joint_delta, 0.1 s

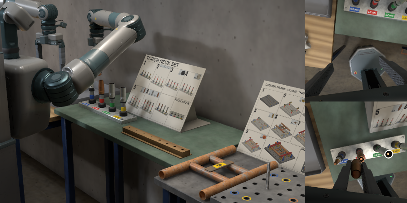R joints 115 11 -98 83 -65 91 -73, 601 20 205, -1 -1 -100, -60 -80 1, 27. L joints 135 34 -99 128 129 -82 88, 384 121 241, 0 0 -100, 0 -100 0, 128. Torso joints 604. Base. Camera -1234 -1517 757, 80 53 -29, 55 -83 -1

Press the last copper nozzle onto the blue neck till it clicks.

R484423496408492496485473 L501500501499501499500500 T499 B500500500
